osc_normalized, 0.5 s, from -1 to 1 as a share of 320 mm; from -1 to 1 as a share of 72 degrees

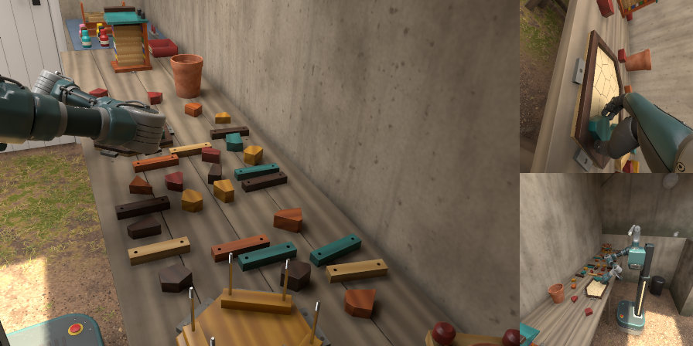R 348 208 35, 42 -35 -84, 64 77 0, 46, tips 15 15 125, 24 76 125, 6 76 126, -10 43 55, -22 42 51. Base. Camera 165 -984 625, 43 73 -52, 88 -48 5

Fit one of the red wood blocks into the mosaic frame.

[0.001, -0.001, 0.060, 0.000, 0.001, 0.007, -0.13, -0.001, -0.010, 0.000, 0.001, 0.012, 0.000, 0.000, 0.014, 0.001, 0.001, -0.004, 0.012, 0.000, -0.005, 0.005, 0.000, 0.000, 0.000]
